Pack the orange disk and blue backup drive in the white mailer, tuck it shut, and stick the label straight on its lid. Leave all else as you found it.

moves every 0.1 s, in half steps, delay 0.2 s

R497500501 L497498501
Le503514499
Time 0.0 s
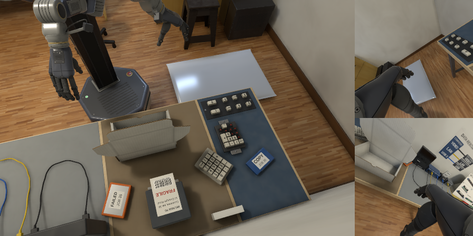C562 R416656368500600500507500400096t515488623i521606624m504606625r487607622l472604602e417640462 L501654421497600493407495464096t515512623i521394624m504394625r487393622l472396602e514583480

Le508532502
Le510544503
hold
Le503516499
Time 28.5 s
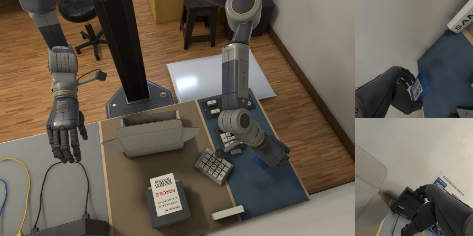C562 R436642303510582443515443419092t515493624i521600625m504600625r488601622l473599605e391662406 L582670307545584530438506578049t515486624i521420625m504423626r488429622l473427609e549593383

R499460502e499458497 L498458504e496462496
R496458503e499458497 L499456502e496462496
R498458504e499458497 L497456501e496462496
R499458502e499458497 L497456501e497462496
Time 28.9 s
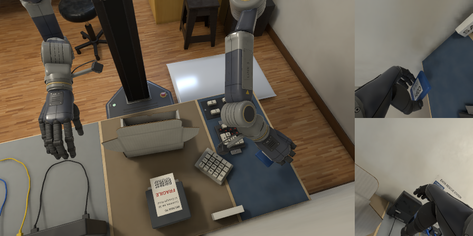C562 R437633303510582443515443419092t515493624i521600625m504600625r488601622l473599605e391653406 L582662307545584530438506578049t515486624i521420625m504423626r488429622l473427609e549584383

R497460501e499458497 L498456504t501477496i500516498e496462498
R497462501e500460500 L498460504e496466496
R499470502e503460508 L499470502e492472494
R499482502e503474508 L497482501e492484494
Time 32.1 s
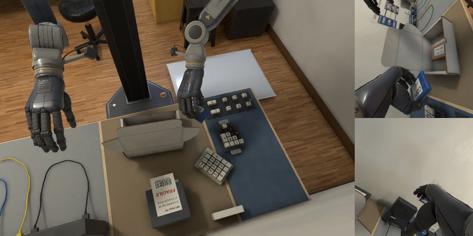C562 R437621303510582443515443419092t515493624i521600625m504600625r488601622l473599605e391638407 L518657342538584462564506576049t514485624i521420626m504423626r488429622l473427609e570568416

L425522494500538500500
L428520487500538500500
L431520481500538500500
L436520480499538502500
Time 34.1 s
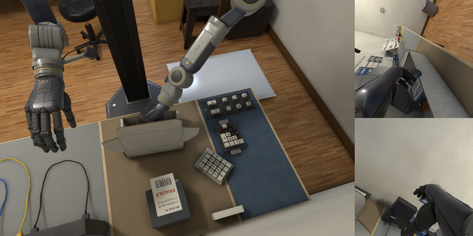C562 R436621303510582443515443419092t515493624i521600625m504600625r488601622l473599605e392638408 L482683330505584446598506519049t515485624i521420626m504423626r488429622l473427609e555592398

hold
hold
L499498502
hold
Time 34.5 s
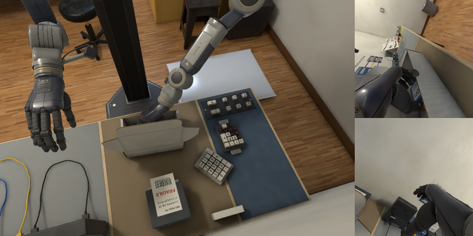C562 R436621303510582443515443419092t515493624i521600625m504600625r488601622l473599605e392638408 L482684330505584446598506519049t515486624i521420626m504423626r488429622l473427609e554595399

hold
hold
R514502521 L499500502t502485498i500510499m500505499
R532508538 Lt500498500i500502500m500501500
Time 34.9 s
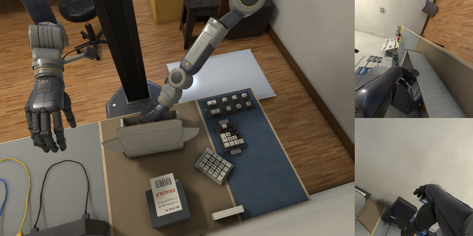C562 R436621303510582443515443419092t515493624i521600625m504600625r488601622l473599605e392638408 L482684330505584446598506519049t515486624i521420626m504423626r488429622l473427609e554594399

R550512552 Lt500501500i500499500m500499500r500499500l500499500
R563516562 Lt500502500i500497500m500497500r500497500l500497500
R567520567503500499500 Lt500503500i500496500m500495500r500495500l500495500
R569520568504500500500 L499496502t500506500i500494500m500492500r500491500l500491500
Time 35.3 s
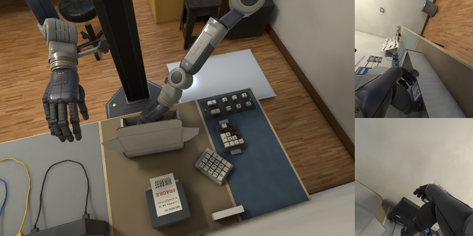C562 R445623311510582443514443419092t515493624i521600625m504600625r488601622l473599605e393638412 L482684330505584446598506519051t515487624i521419626m504423626r488428622l473426609e554594399

R570522566506500501500 L499476502t501512500i500490500m500488500r500485500l500484499
R569524563506500501500 L500450504t501509500i500494500m500491500r500486500
R570528562506498501500 L509432518503496504500t500504500r500490500
R571530560510498503500 L523426529507492508500
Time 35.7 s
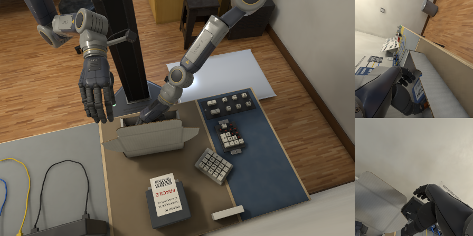C562 R460628326509584446514445418092t515493624i521600625m504600625r488601622l473599605e393638414 L482680331505584446598506519069t515495625i521410626m504413626r488416622l472412609e555592398

R568530556513500502500 L547440530513486515500t500499500
R564528552513500502500 L565462526516480521500
R551524541513498502500 L567474522517476524500
R535516529508498502500e527488460 L563476522517476524500
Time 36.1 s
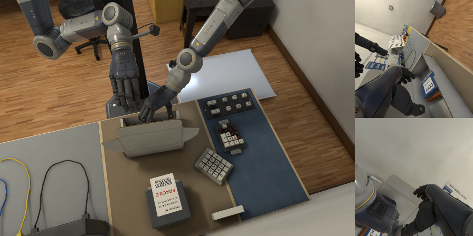C562 R476635339509587452515451414092t515493624i521600625m504600625r488601622l473599605e395637398 L490667336502588452595513528073t515497625i521409626m504410626r488409622l473408608e563579402

R515508514504500500500 L553478524516478521500
L546482525516478521500
L537486529518476522500
L531488531518476522500
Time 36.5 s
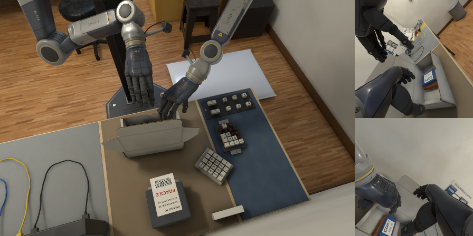C562 R483638344508590456516456412092t515493624i521600625m504600625r488601622l473599605e401634389 L503662342493593463585525546072t515497625i521409626m504410626r488409622l473408608e570575417

L524490532518478522500
L515494532517478524500
L505498534517476524500
L500500536518476522500
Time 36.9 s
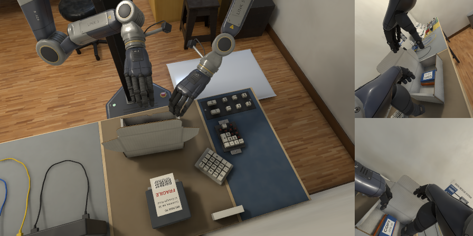C562 R482638344508590457516456412092t515493624i521600625m504600625r488601622l473599605e401634389 L509660349482595474570531564072t515497625i521409626m504410626r488409622l473408608e572573428

L493502537516478521500
L484506537516478521500
L478506536518476522500
L474508534517476524500
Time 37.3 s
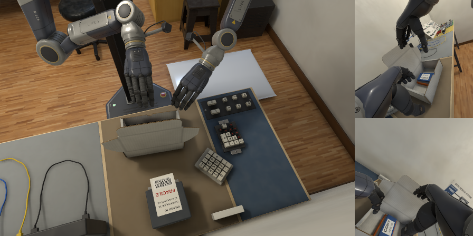C562 R482638344508590457516456412092t515493624i521600625m504600625r488601622l473599605e401634389 L509660357469593481551533579072t515497625i521409626m504410626r488409622l473408608e573575437

L471510532515478523500
L470510530516478521500
L467510526518478522500
L468512524518478522500
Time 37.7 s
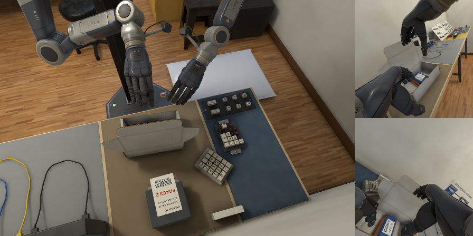C562 R482638344508590457516456412092t515493624i521600625m504600625r488601622l473599605e401634389 L503662364456588486530530591072t515497625i521409626m504410626r488409622l473408608e571581445

L471510519518476522500
L473508513517478524500
L478506509515478523500
L482504505514480521500
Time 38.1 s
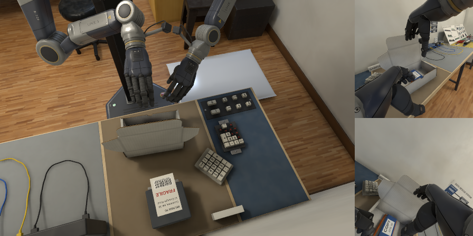C562 R482638344508590457516456412092t515493624i521600625m504600625r488601622l473599605e401634389 L496664369442581488509520598072t515497625i521409626m504410626r488409622l473408608e568588452

L487502503513484515500
L493502501509488509500
L496500500504494506500
hold
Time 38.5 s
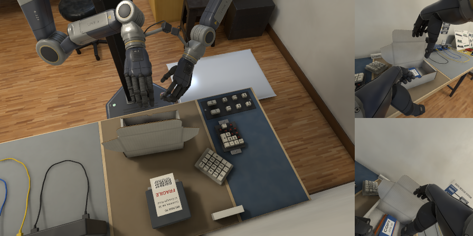C562 R482638344508590457516456412092t515493624i521600625m504600625r488601622l473599605e401634389 L492665369433573488493510599072t515497625i521409626m504410626r488409622l473408608e565593455

hold
hold
Lt505497501i500497499m500499500
Lt531480499i501483496m500490500r500496500l500499500
Lt553454487i503468488m500469497r499481497l497493497
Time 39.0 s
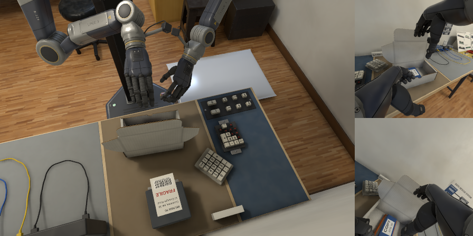C562 R482638344508590457516456412092t515493624i521600625m504600625r488601622l473599605e401634389 L492665369432572487491509599072t515497625i521409626m504410626r488409622l473408608e565594456

Lt551431468i504460480m500455490r497469493l493483491
Lt520422454i504468480m500454482r495454478l490477485
Lt490439460m501467480r496465479l490475479
Li501491492
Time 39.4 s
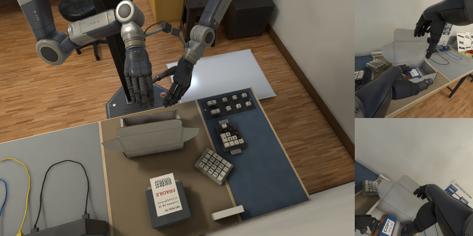C562 R482638344508590457516456412092t515493624i521600625m504600625r488601622l473599605e401634389 L492665369432572487491509599057t574445607i524373612m504372621r486385618l469398604e565594456

Lt490489493i501493493m500492492r499493493l497491490
Lt494496498r500497497
Rt505503501i500503499m500501500 Ll499497496
Rt531521501i501514495m500509500r499503499 Lt496498499
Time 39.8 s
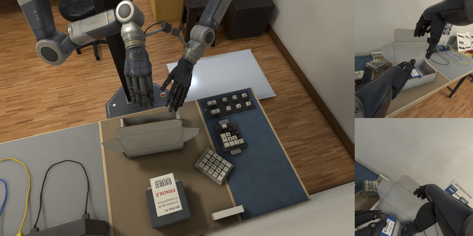C562 R482638344508590457516456412092t515493624i521600625m504600625r488601622l473599605e401634389 L492665369432572487491509599030t560398575i526358599m504348603r482356598l461380589e565594456

Rt555550489i503527487m500525496r498512497l497506497
Rt554575469i504534479m500540486r497529489l493514491
Rt521585453i504529477m500538482r496536481l490520485
Rt488567459m501524485r497529481l491518484
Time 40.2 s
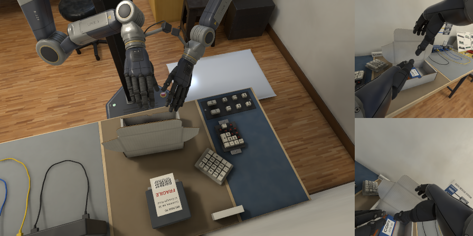C562 R482638344508590457516456412081t558522622i523619617m504617624r487609620l471602604e401634389 L492665369432572487491509599030t556396574i527356597m504347602r483355597l461380589e565594456

Ri502508491m501511490r498515487l494511489
Rt487515490i501503497m500507493r499507493
Rt494505497l498502497
R499502488t497502500l499502497 L497510501
